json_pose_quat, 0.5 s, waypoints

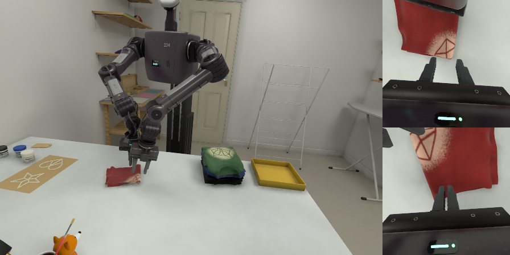R 452 62 45, 4 0 -100, 53 -85 3, 4. L 509 156 68, 7 -24 -97, -65 72 -22, 40. Base. Camera 1079 661 548, -85 -40 -34, -45 89 7
{"right": {"position": [0.452, 0.062, 0.045], "rotation": [0.008, 0.961, 0.277, 0.020], "gripper": 0.004}, "left": {"position": [0.509, 0.156, 0.068], "rotation": [0.009, 0.350, -0.928, 0.124], "gripper": 0.040}, "base": [0.000, 0.000, 0.000]}

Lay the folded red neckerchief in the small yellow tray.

{"right": {"position": [0.457, 0.060, 0.013], "rotation": [0.008, 0.961, 0.277, 0.021], "gripper": 0.007}, "left": {"position": [0.502, 0.164, 0.067], "rotation": [0.004, 0.350, -0.926, 0.139]}}
